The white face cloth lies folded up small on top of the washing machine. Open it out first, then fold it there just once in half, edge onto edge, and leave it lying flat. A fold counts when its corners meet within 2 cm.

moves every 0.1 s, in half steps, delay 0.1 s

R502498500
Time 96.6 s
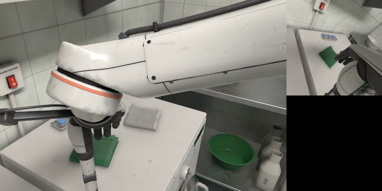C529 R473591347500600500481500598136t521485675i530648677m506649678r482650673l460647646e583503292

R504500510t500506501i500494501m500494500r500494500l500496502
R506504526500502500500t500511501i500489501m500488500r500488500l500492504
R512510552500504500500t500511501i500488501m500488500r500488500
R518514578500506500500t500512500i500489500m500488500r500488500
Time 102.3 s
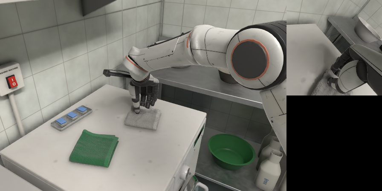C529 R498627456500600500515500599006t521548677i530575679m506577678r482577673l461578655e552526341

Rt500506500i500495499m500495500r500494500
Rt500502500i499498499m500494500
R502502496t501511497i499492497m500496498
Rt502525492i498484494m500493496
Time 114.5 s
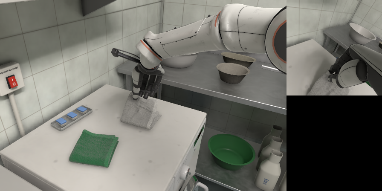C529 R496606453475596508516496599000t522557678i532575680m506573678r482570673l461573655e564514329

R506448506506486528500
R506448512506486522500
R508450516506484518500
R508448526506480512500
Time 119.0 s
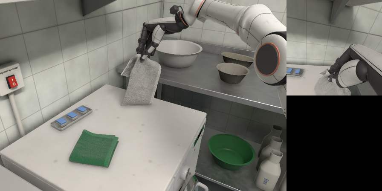C529 R504575471458590487436481575000t523557678i532575680m506572678r482570673l461573655e575530354

R572524448508484496500
R568540448508486494500
R562550450510490494500
R560560452512492494500
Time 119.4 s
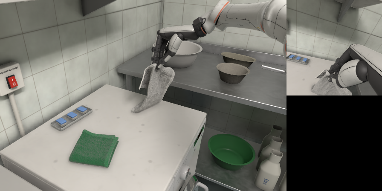C529 R519582460462592491429477566000t523557678i532575680m506571678r482570673l461573655e581520344

R560564452512496492500
R556568456514498492500
R550568458514500492500
R546572458514502494500
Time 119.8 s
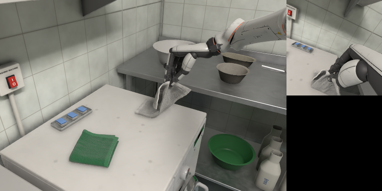C529 R532597451466594501426473562000t523557678i532575680m506572678r482570673l461573655e585514334

R540568462516504494500
R532566466514504494500
R524560472512504494500
R522558476512504494500
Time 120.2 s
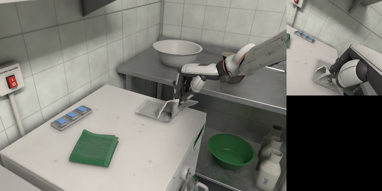C529 R540612444470594513427468561000t523557678i532575680m506572678r482570673l461573655e586511329

R518552478512504494500
R512536482510502496500
R508522488506502498500
R504508494
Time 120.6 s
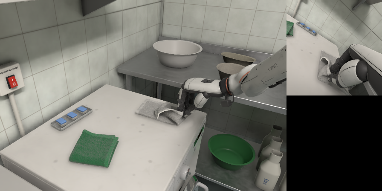C529 R544622440473594522428465560000t523557678i532575680m506572678r482570673l461573655e586511328

hold
R500498498
hold
hold
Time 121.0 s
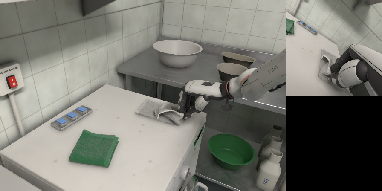C529 R544623440474594522428466560000t523557678i532575680m506572678r482570673l461573655e586511328

hold
R500498498
R498498498
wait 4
Rt502533486i496481492m500494496r500504500l499503501
Rt500507495i498501498m499511499r499514501l496515502
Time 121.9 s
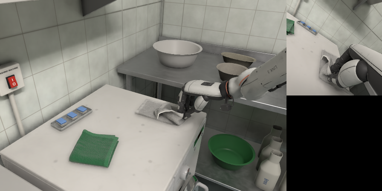C529 R543623440473594522428466560000t523557678i532575680m506572678r482570673l461573655e586511328

Rt499478499i499523499m499532502r500527501l498530501
Rt500472500i499528499m500534500r500530500l500529500
Rt499463501i499527500m501526500r501520499l502519499
Rt499481500i499515499m501510498r500512499l502512498
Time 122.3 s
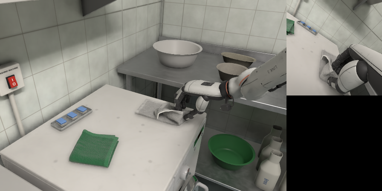C529 R543623440473594522428466560043t522537677i530599679m505603679r482599674l459603656e586511328

Rt499493500i500505499m500502500r500507499l502507499
hold
Rt500501500
hold
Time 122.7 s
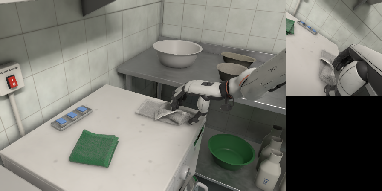C529 R543623440473594522428466560062t521525676i530608678m505608678r482609672l461612655e586511328

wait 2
R504498498500500498500
R506498494498500496500
R512496490494500494500
R518498484492500490500
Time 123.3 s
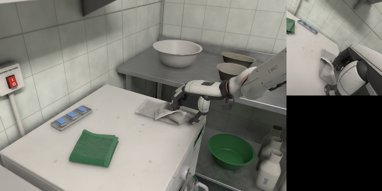C529 R545623439476595520427469561062t521525676i530608678m505608678r482609672l461612655e586510327

R522498480490500486500
R524496478488500484500
R524492480486500484500
R522488482486498484500
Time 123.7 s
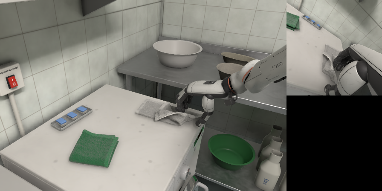C529 R550622434487598511425483563062t521525676i530608678m505608678r482609672l461612655e586509323

R516478486488502486500
R512466492490508488500
R504464498492514492500
R498470504496524494500
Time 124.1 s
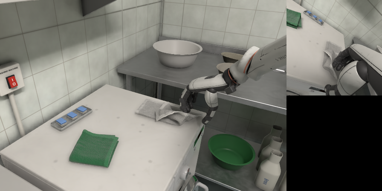C529 R553617432495600504427494568062t521525676i530608678m505608678r482609672l461612655e585507319

R496478506496532496500
R494484508496534498500
R494484510498534498500
R494484510500534498500
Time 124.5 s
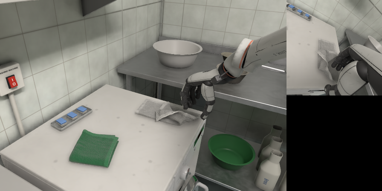C529 R553613434498600501447498585062t521525676i530608678m505608678r482609672l461612655e584506314

R494484510500536498500
R494486508498534498500
R496486508498528500500
R496490506500518500500
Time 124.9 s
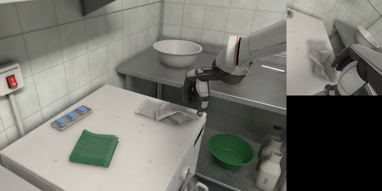C529 R551610437499600500469500595062t521525676i530608678m505608678r482609672l461612655e582506312

R498494502500510498500
hold
hold
hold
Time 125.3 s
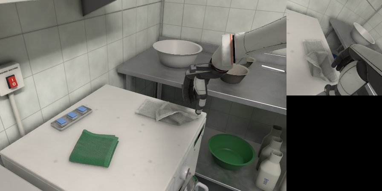C529 R551610437500600500473500596062t521525676i530608678m505608678r482609672l461612655e582506312

hold
hold
hold
R504500498
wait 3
R492498498502506500500t500501500i500499500m500499500r500499500l500499500
